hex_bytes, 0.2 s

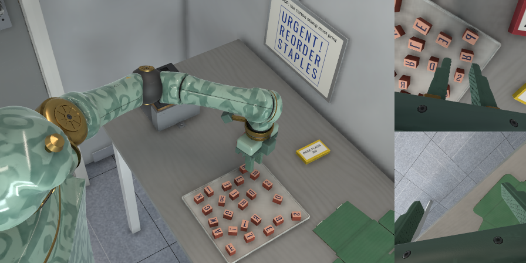R 106 804 143, 0 100 0, 2 0 100, 110. L 151 991 771, 0 100 -1, 67 1 74, 27. Base. Camera 1066, 0 75 66, 100 0 0

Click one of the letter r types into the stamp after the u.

80080080080080080000076E7E387C7F47FD7CDC13800800800
